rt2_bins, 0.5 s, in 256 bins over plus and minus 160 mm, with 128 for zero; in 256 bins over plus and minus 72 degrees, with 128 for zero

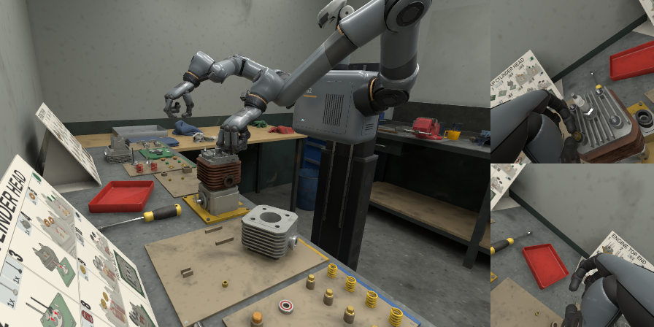R 529 -325 237, -1 0 -100, 100 -10 0, 9, tips 17 28 107, 26 64 109, 6 43 74, -13 40 67. L 522 -4 179, 0 -1 -100, -100 -6 0, 0, tips 16 -35 107, 25 -54 108, 6 -44 70, -13 -41 62. Base. Camera 977 583 379, -62 -73 -29, -77 64 4

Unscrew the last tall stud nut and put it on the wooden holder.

0 128 128 128 128 128 128 231 128 128 128 128 128 128 128 128 128 128 128 128 125 127 128 128 128 241 254 128 125 128 128 130 128 128 128 124 128 127 124 128 128 128
